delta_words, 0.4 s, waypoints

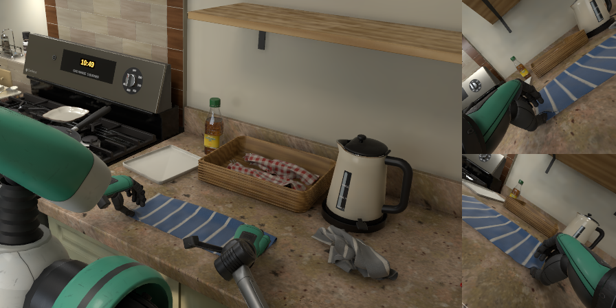R 58 700 956, 4 88 48, 32 -47 83, 22, tips 15 27 125, 21 64 125, 4 65 125, -12 65 121, -28 67 109. L -228 697 1145, 34 88 32, -55 47 -69, 21, tips 15 -29 124, 21 -65 125, 4 -65 125, -13 -66 122, -28 -68 109. Base. Camera 1638, 2 42 91, 100 -4 0

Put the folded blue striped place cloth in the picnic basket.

R left 2 up 6 near 4 tipnear 1 tipleft 1 open 11t500495500i500506500m500506500r500506500l500506500 L left 4 up 4 near 4 tipnear 1 tipleft 1 open 12t500506500i500494500m500494500r500495500l500495500 B500500500
